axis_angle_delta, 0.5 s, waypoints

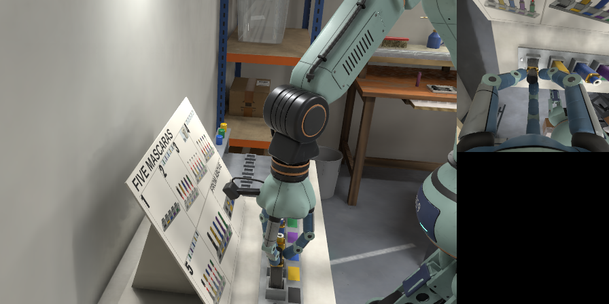R 406 339 96, 0 -1 -100, -40 -92 0, 18, tips 0 -20 146, 17 10 146, -9 7 145. Base. Camera 430 977 559, 10 -91 -41, -99 -13 4

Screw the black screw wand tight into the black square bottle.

position: 0.0 0.0 0.2; rotation: 0.00 0.00 1.00 44.6; gripper: 2.4; thumb: 0.0 -0.1 0.0; index: 0.0 0.0 0.0; middle: -0.7 0.3 0.0
base: 0.0 0.0 0.0
